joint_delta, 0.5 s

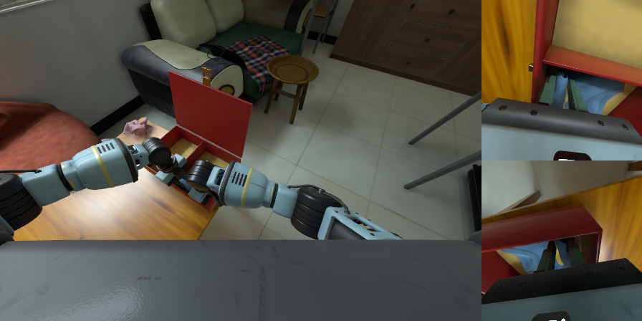R joints 76 -8 -78 69 36 -78 14, 440 142 597, 12 15 -98, -86 51 -3, 24. L joints 88 44 -87 89 73 -66 -75, 491 241 595, -5 -13 -99, 86 -51 2, 24. Torso joints 332. Base. Head 0 58. Camera 207 0 1218, 53 0 -85, 0 -100 0

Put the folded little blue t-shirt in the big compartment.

R540518521591543411527500 L543536526559532438510500 B500500500
